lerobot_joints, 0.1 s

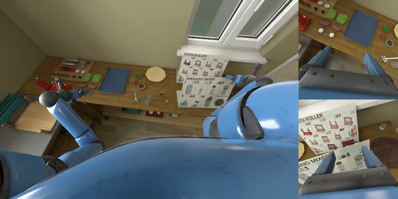R joints 65 24 98 30 -83 145, 427 -707 327, 68 -29 -67, -39 -92 0, 76. L joints 27 10 121 21 -95 155, 548 362 315, 64 -8 -77, -12 -99 0, 94. Torso joints 755. Base. Camera 93 -14 902, 45 -10 -89, -22 -98 0
{"right_j1.pos": 65.5, "right_j2.pos": 23.6, "right_j3.pos": 98.1, "right_j4.pos": 30.3, "right_j5.pos": -83.5, "right_j6.pos": 144.9, "right_grip.pos": 81, "left_j1.pos": 26.8, "left_j2.pos": 9.9, "left_j3.pos": 120.6, "left_j4.pos": 21.1, "left_j5.pos": -95.2, "left_j6.pos": 155.1, "left_grip.pos": 100, "t1.pos": 755.3, "forward.pos": 0.0, "left.pos": 0.0, "turn_left.pos": 0.0}

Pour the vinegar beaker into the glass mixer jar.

{"right_j1.pos": 65.6, "right_j2.pos": 23.8, "right_j3.pos": 97.6, "right_j4.pos": 30.5, "right_j5.pos": -83.3, "right_j6.pos": 144.7, "right_grip.pos": 81, "left_j1.pos": 26.5, "left_j2.pos": 9.8, "left_j3.pos": 120.9, "left_j4.pos": 20.9, "left_j5.pos": -95.2, "left_j6.pos": 155.2, "left_grip.pos": 100, "t1.pos": 755.3, "forward.pos": -0.6, "left.pos": -3.4, "turn_left.pos": 0.1}
